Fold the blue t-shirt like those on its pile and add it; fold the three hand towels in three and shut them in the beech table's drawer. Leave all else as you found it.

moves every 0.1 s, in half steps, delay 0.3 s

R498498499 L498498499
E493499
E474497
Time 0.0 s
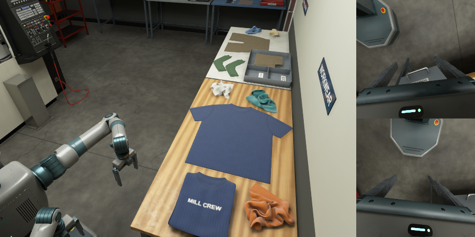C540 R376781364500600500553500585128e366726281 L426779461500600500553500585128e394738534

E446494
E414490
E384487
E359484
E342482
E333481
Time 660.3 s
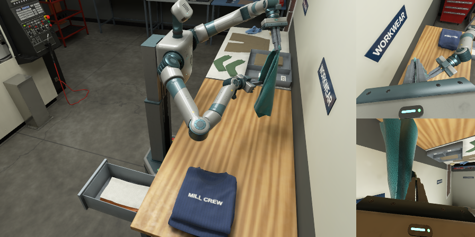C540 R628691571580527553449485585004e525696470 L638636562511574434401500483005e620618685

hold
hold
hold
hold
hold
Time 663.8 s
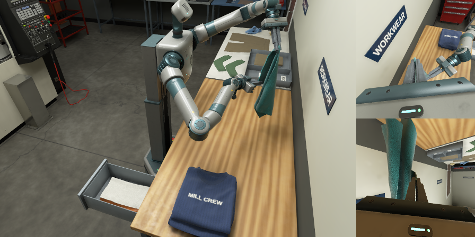C540 R628691571580527553449485585004e525696470 L638636562511574434401500483005e620618685

R494498502498500501500 L497498503501500502500
R493496504 L497498503501496502500
R487496506494498502500 L497498503501492504500
R482494508493496504500 L496498506499486504500
R476492510491494505500 L496498508501482508500
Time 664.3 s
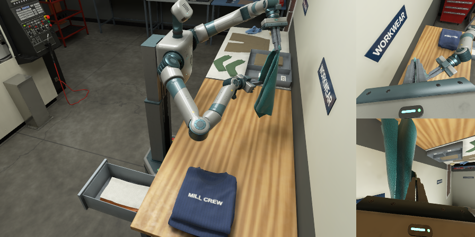C540 R628691571580527553449485585004e525696470 L638636562511574434401500483005e620618685

R470488512490494507500 L494500508501476510500
R464488514486492509500 L495500510502472512500
R460486513484490509500e511444488 L493502511502468512500
R458488514484490509500e511442488 L495500512500466513500
R458486512484490509500 L494502514500466513500
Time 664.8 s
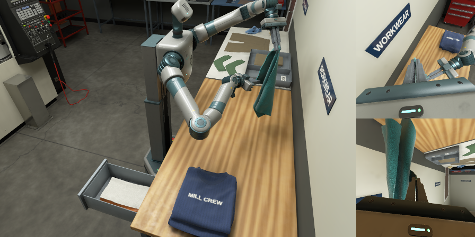C540 R623690573578533554447488584004e526690468 L638636563515575436404495471005e619615685

R458486512485490511500 L495502516500466513500
R459484509485490511500 L495502518500466513500e487474500
R457484510485490511500 L495502518502466514500
R458486505484490509500 L495502518502466514500
R458486505484490509500 L494502521502466514500
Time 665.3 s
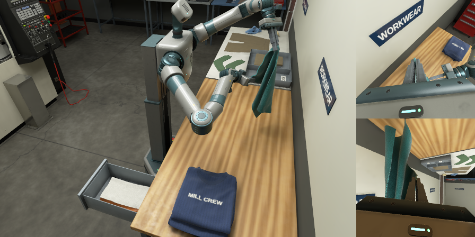C540 R616688574572543554442493582004e527681466 L637637564522577441413487451005e617612685

R459486503485490511500 L495504523502464512500
R459484503485490511500 L495504525500464513500
R461482502485490511500 L493504525500466513500
R460482500484490509500 L492504528501466515500
R462482500484490509500 L492504528502466514500e489480497
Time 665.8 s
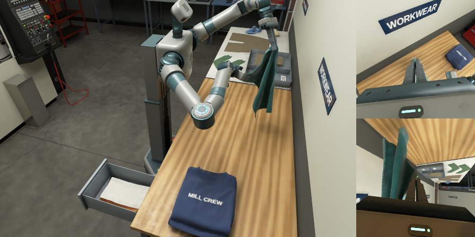C540 R606685575564555554437498577004e529669465 L637638568529581449432480430005e614606685

R461482498484490509500 L490506528502466514500e487480498
R463482497485490511500 L490506528502466512500e487480500
R465482495485490511500 L489508531502466512500e490484501
R465482497485490511500 L489506531500466513500e492486501
R467482494484490509500 L488508533502466514500e492488501
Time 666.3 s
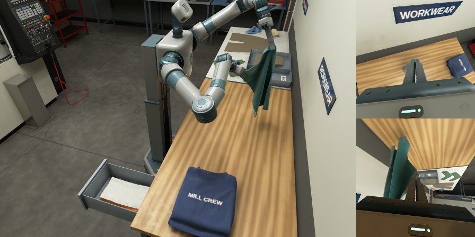C540 R599682575557564551432502573004e529662465 L636640573532584456451475416005e612602686

R467482494484490509500 L486508534502466514500e492488501
R468480491484490509500 L484508535502466514500e492488501
R470480491485490511500 L484508535501466515500e490488503
R472480490485490511500 L482508535501466515500
R472480492485490511500 L480510536502466514500
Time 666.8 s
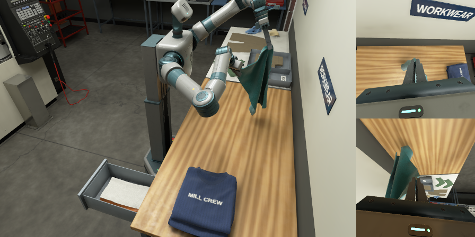C540 R592679573548574548427504568004e530653466 L634642579534587465476472407005e610599686

R474480492484490509500 L480510536502466512500
R475480489484492509500 L478510536502466512500
R477480488484492509500 L476510537501464515500
R477478488484490509500 L476512537501466515500
R480478490485490511500 L474512538502466514500
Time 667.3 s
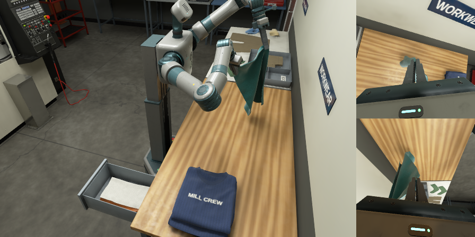C540 R587675571539582542422506562004e532646467 L630644586533591474502472404005e607596687

R482478489485490511500 L474512538502466514500
R482480489485490511500 L470512537502466514500e490488507
R482480489484490509500 L470514537502466514500
R484482488484490509500 L467516536502466514500
R486482490484492509500 L466516536501466515500
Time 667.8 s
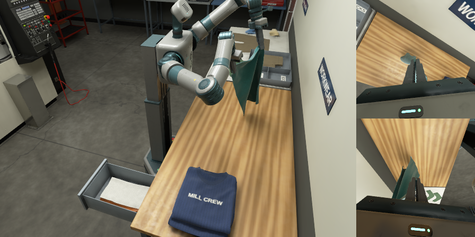C540 R583671568530589535417506556004e535640470 L626647593529594483529474408005e606594689

R489482491484490509500 L465518534500466513500
R489482491485490511500 L465518534500466513500
R491480490484490509500 L463518535502466514500
R491480490485492511500 L460518534502466514500e494494513
R491480490484492509500 L460518534502466514500e492494513
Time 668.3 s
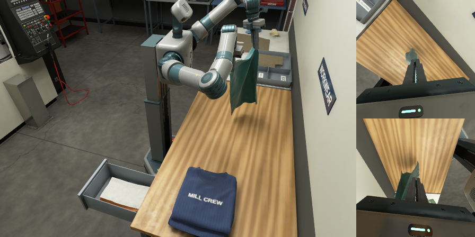C540 R580667565522594527413506549004e538634473 L619650600523597490553479418005e604592692

R491482492484490509500 L460518534501466515500e492494515
R493482492484490509500 L460518534501466515500
R496482493484490509500 L458518533501466515500
R496482493484490509500e517468526 L457520531502466514500
R496482495484490509500e512462525 L457518529502466514500
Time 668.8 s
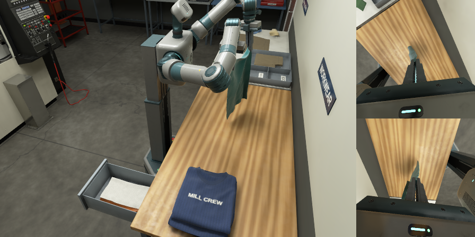C540 R578663562513598517410505543004e542628477 L612655607516599496573485433005e602591695

R496480495484492509500e508458525 L456518527502468514500
R499482496486492509500e505460523 L458516526500470513500
R499484498488494508500e504466520 L465516522501474510500
R500488500491494505500e501470516 L470514518501478508500
R500490500493496504500e497474511 L478510511500484506500
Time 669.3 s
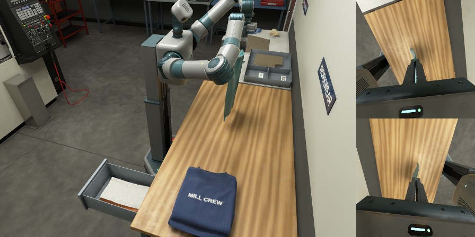C540 R578660561505600507407502536004e545621482 L603659613506600499588494453005e600590699

Re494478506 L483508507
hold
L494500502501498502500
hold
hold
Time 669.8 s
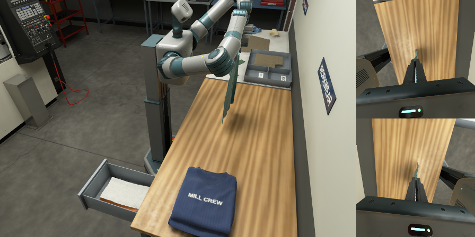C540 R578658560500600500405500532004e545614486 L598662616501600500594499467005e600590701

R498498501
hold
hold
hold
R496498499 L496500499
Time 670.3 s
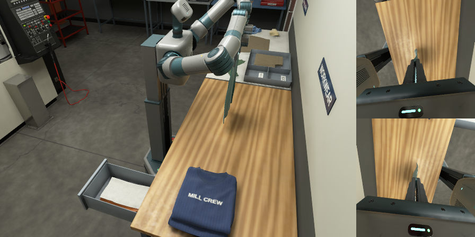C540 R578657560500600500405500532004e544613486 L597662616500600500595500468005e600590701

hold
hold
hold
L498498501
hold
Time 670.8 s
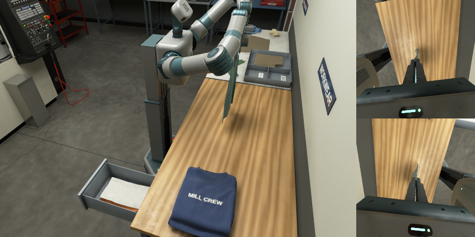C540 R578657560500600500405500532004e544613486 L597662616500600500595500468005e600590701

hold
hold
hold
hold
hold
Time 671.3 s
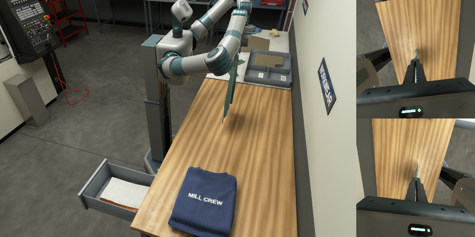C540 R578657560500600500405500532004e544613486 L597662616500600500595500468005e600590701

hold
hold
hold
hold
hold
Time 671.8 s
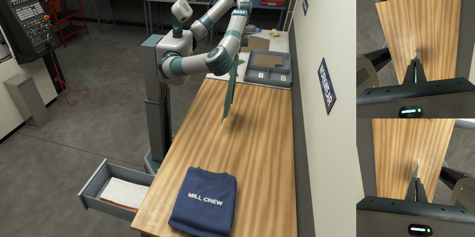C540 R578657560500600500405500532004e544613486 L597662616500600500595500468005e600590701

hold
hold
hold
hold
hold
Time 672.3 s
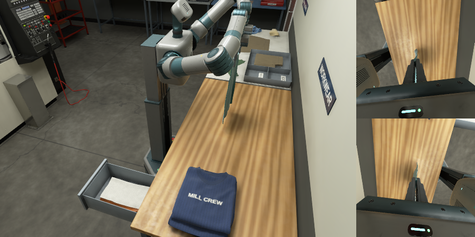C540 R578657560500600500405500532004e544613486 L597662616500600500595500468005e600590701

hold
hold
hold
hold
hold
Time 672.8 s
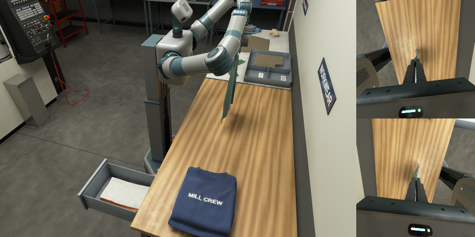C540 R578657560500600500405500532004e544613486 L597662616500600500595500468005e600590701

hold
hold
hold
hold
B496496500
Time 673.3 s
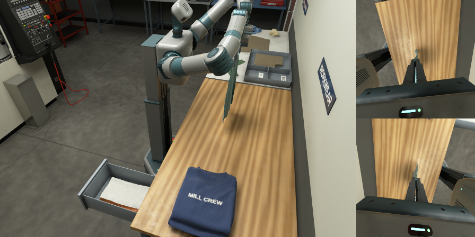C540 R578657560500600500405500532004e544613486 L597662616500600500595500468005e600590701

B489489500
B481482500
B475476499
B469470499
B463464499
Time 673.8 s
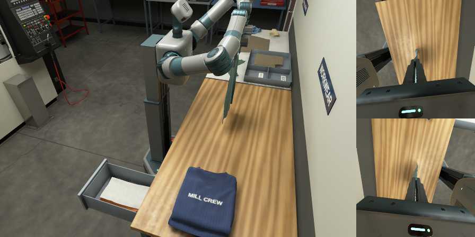C540 R577658559500600500405500532004e542613485 L596663616499600500595501468005e598590700

B458460499
B455456498
B452453498
B449451499
B448450499
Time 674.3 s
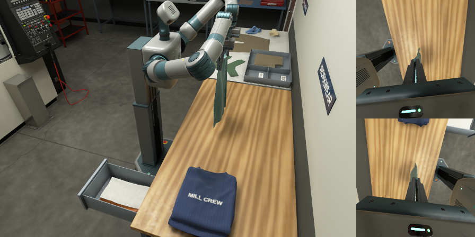C540 R555657548500600500405500532004e520613474 L574662605500600500594500467005e577590689

B448449498
B449450498
B450452499
B453455499
B457458499
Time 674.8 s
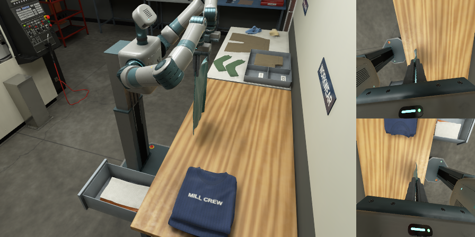C540 R521657532500600500406500533004e487613458 L541662588500600500594500467005e545590673

B461463498
B466468499
B473474499
B480479500
B486486499
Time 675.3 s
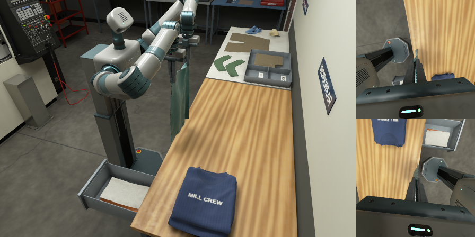C540 R491657517501600500406500533004e457614444 L511662573500600500594500466005e515590658

B492493500
hold
hold
hold
hold
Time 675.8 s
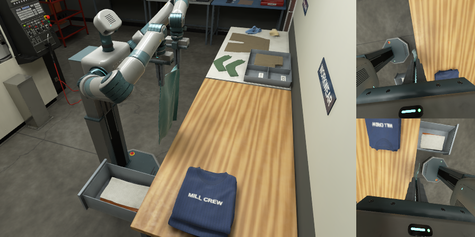C540 R479657510501600500406500534004e444614438 L499662567500600500594500466005e503590652

hold
hold
hold
hold
hold
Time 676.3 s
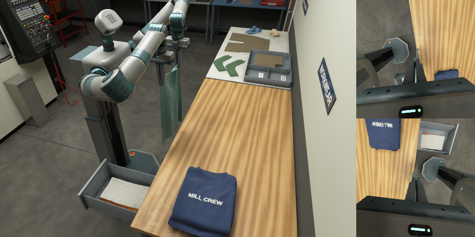C540 R479657511500600500406500534004e444613438 L499662567500600500594500466005e503590652

hold
hold
hold
hold
hold
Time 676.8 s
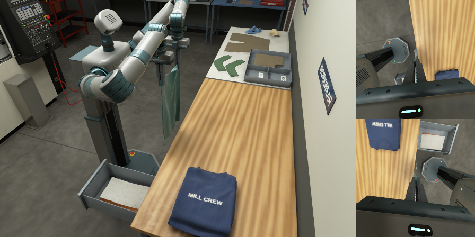C540 R479657511500600500406500534004e444613438 L499662567500600500594500466005e503590652

hold
hold
hold
hold
hold
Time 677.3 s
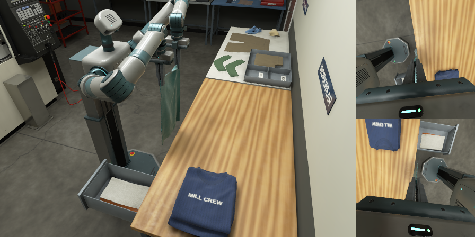C540 R479657511500600500406500534004e444613438 L499662567500600500594500466005e503590652

hold
hold
hold
hold
R496500501 L497498503
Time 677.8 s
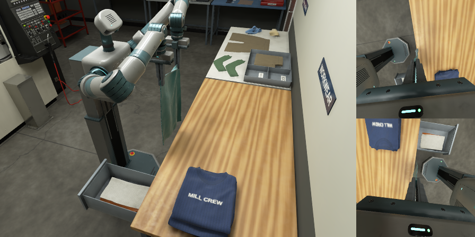C540 R479657511500600500406500534004e444613438 L499662567500600500594500466005e503590652

R495504504501500502500 L495500504501498502500
R494510506501500504500 L492504507501498504500
R492518509502498506500 L489510512502498506500
R491526510503498508500 L486518515503498508500
R489534512503498508500 L485526518503498508500
